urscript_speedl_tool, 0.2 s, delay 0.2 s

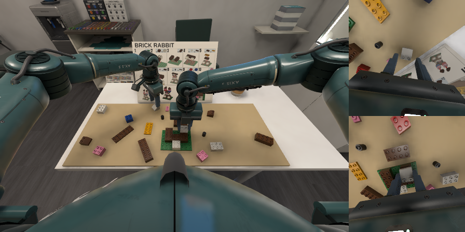R 41 421 305, 0 100 0, 100 0 -2, 31. L -98 428 469, 0 100 0, -60 -1 80, 46. Base. Head 0 49. Camera 1215, 0 75 66, 100 0 0

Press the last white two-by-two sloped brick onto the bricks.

speedl(in_tool([0.000, -0.015, 0.015, 0.00, 0.00, -0.02]), a=5) # right
rq_move(255) # right
speedl(in_tool([0.000, -0.002, 0.060, 0.00, 0.00, -0.02]), a=5) # left
rq_move(149) # left
set_base([0.000, 0.000, 0.00])
set_head([0.00, 0.00])
